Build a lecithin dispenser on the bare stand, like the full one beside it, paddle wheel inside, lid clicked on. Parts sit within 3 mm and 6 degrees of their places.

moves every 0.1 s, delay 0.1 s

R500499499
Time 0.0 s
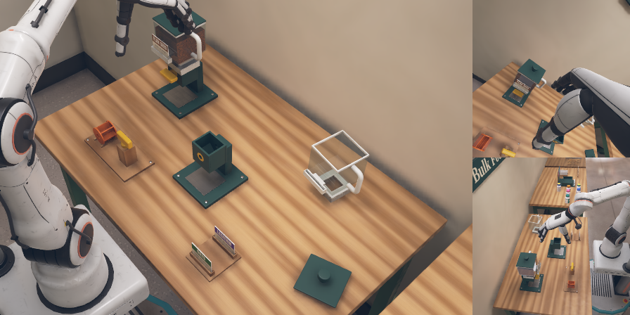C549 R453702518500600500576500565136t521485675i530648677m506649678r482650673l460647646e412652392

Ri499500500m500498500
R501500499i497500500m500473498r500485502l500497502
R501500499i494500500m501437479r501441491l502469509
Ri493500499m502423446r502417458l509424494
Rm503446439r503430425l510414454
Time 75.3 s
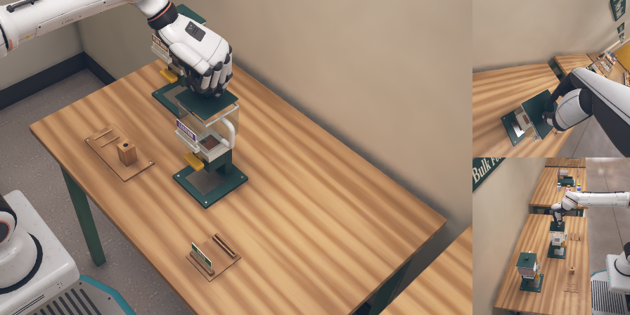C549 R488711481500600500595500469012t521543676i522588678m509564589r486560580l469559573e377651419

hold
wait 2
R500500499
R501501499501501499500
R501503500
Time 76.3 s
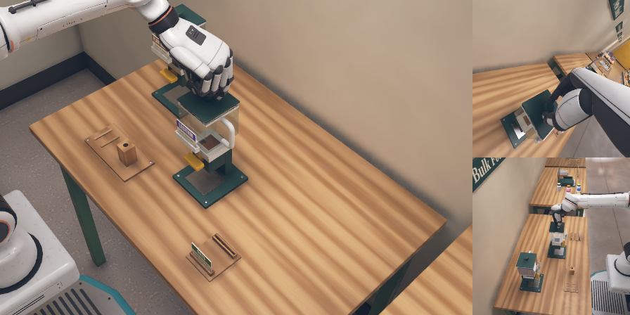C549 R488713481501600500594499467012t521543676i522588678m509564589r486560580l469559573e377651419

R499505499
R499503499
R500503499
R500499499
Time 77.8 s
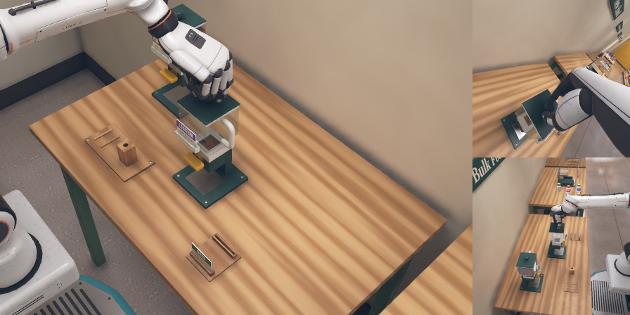C549 R488715481502600501595498467011t522544676i522588678m509564589r486561580l469559573e377651419

R500517499
R500516499
R500512499
R500508499
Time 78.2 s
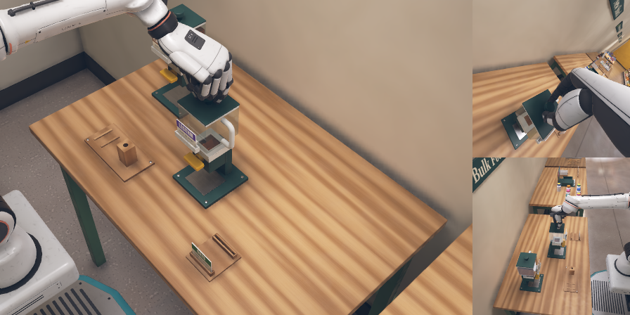C549 R488715481503600501595498467011t521544676i522588678m509564589r486561580l469559573e377651419

R500504499
R500500499
R499500499
R499500499
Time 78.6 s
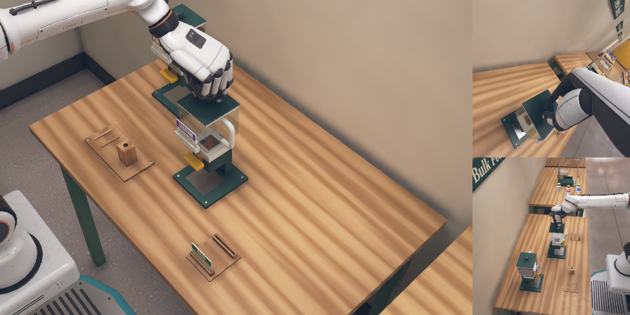C549 R488715481502600501594499467011t521543676i522587678m509564589r486561580l469559573e377652419

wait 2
R500501499t501514497i502486496
Rt500499500i500499500
Ri500501500
Rt500499500i500502500
Rt500499500i500502500
R499500499t500498500i499502500
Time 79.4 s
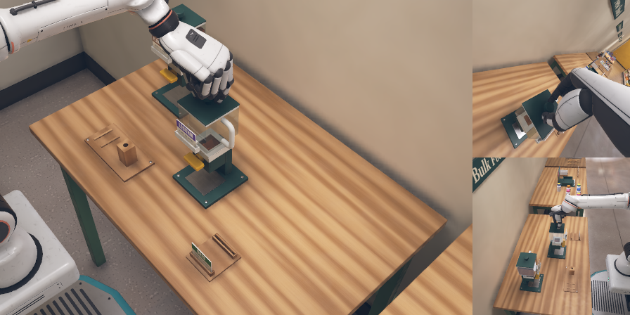C549 R488715481501600501594499467015t521541677i522590678m509564589r486561580l469559573e377651419

R500497499t500491500i499510500m500497504r500500504l501498503
R500493499t500486500i500514500m500499505r500499506l501497505
R500486499t500490500m500498511r500495507l501497508
R499479499r500497507
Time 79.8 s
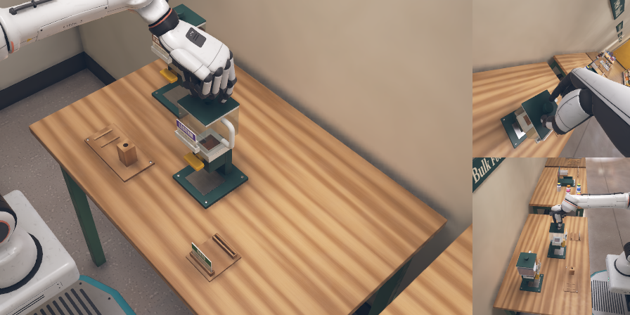C549 R488714481501600500594499467031t521530677i521602679m509562593r486560584l470557577e377651419

R497475493m500500509r499501505l500500504
R495476485m500500506r500501505l500500503
R491482474m500500503r500500503
R488489465m500500502l501500502
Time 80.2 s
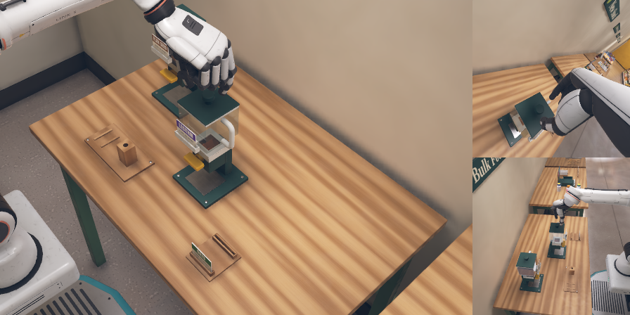C549 R487704477502600501594499467034t521528677i522605679m509561604r486558592l469556583e375651417

R486493460r500499502l501500502
R487493461
R490494470
R494497480
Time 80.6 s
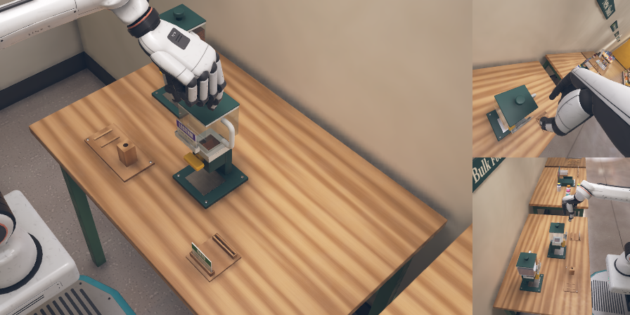C549 R481701461502600501595499467034t521528677i522605679m509562605r486557594l470556585e364652409

R497499491
hold
hold
hold
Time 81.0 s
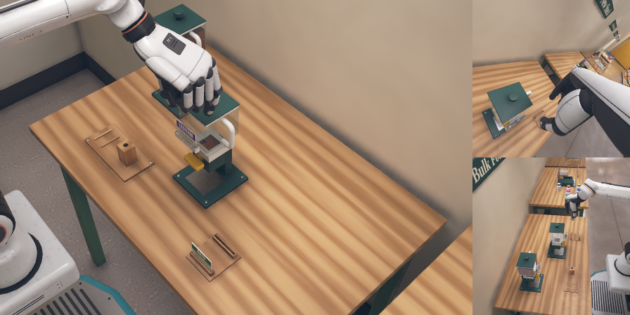C549 R480700458502600501594499467034t521528677i522605679m509562605r486557594l470556585e361652407

hold
hold
hold
hold
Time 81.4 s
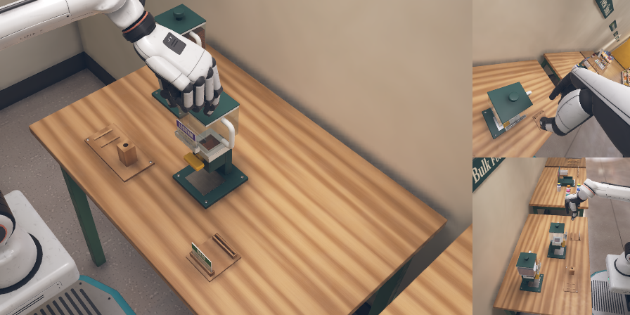C549 R480700458501600501594499467034t521528677i522605679m509562605r486557594l470556585e361652407

hold
hold
hold
hold
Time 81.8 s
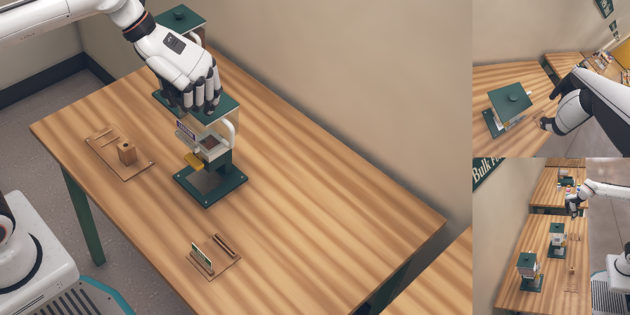C549 R480700458501600501594499467034t521528677i522605679m509562605r486557594l470556585e361652407

done
